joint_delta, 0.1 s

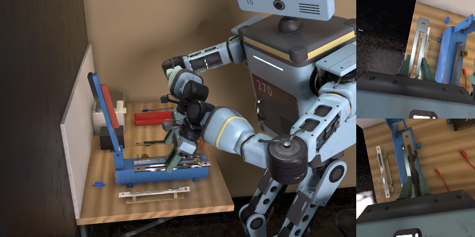R joints 85 31 -83 121 -138 100 98, 457 -120 137, 47 -12 -88, -26 -97 0, 19. L joints 87 28 -80 108 -134 81 63, 525 64 149, 48 -13 -87, -26 -97 0, 27. Torso joints 473. Base. Camera 875 1023 811, -33 -84 -44, -93 38 -1

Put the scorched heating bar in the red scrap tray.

R488585507563499484486481 L500500500501500501500473 B500500500
